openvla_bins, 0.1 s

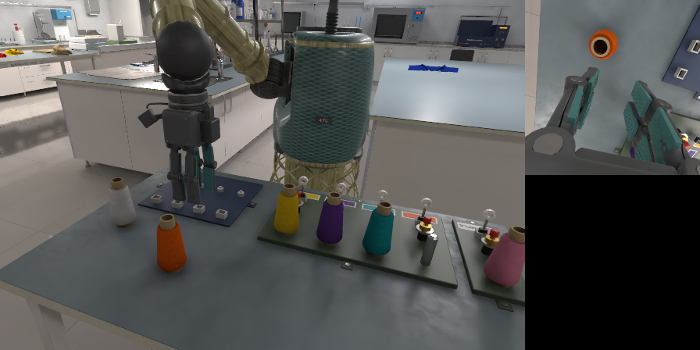R -124 20 595, -2 91 42, 34 -39 85, 44. Camera 455, 3 -90 -43

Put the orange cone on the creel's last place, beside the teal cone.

114 133 127 128 128 128 100
